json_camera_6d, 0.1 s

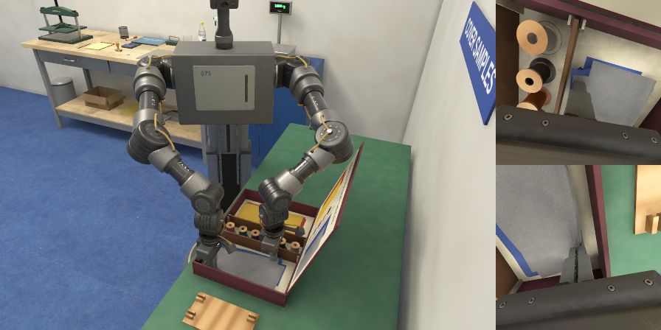R -116 334 1161, 0 83 56, -39 51 -76, 2. L 88 314 1191, 4 81 58, -36 55 -75, 0. Base. Camera 1752, 0 -83 -56
{"right": {"position": [-0.116, 0.334, 1.161], "rotation": [0.921, 0.216, -0.326, -0.391, 0.514, -0.764], "gripper": 0.002}, "left": {"position": [0.088, 0.314, 1.191], "rotation": [0.931, 0.176, -0.319, -0.361, 0.554, -0.750], "gripper": 0.000}, "base": [0.000, 0.000, 0.000]}

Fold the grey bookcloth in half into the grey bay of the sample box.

{"right": {"position": [-0.117, 0.335, 1.162], "rotation": [0.920, 0.216, -0.326, -0.391, 0.513, -0.764], "gripper": 0.004}, "left": {"position": [0.088, 0.318, 1.195], "rotation": [0.931, 0.176, -0.321, -0.363, 0.556, -0.748], "gripper": 0.000}, "base": [0.000, 0.000, 0.000]}
